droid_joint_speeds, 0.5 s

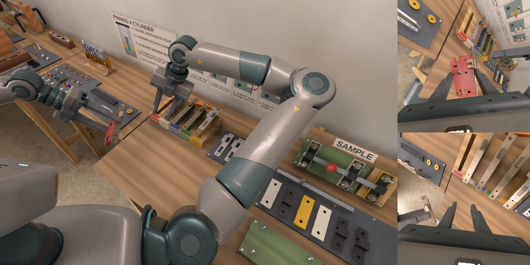R joints 118 51 -98 117 -60 74 85, 505 -159 1007, 1 37 -93, -34 -87 -36, 44. L joints 105 46 -89 124 -66 52 75, 482 25 992, 0 -68 -74, -2 -74 68, 69. Torso joints 559. Base. Camera -21 -252 1537, 62 -5 -78, -9 -100 -1

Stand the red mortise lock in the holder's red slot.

[-0.19, -0.07, 0.25, 0.24, -0.03, -0.57, -0.20, 0.66, 0.00, 0.01, 0.01, 0.00, 0.00, -0.01, 0.00, 0.55, 0.000, 0.000, 0.000, 0.000]
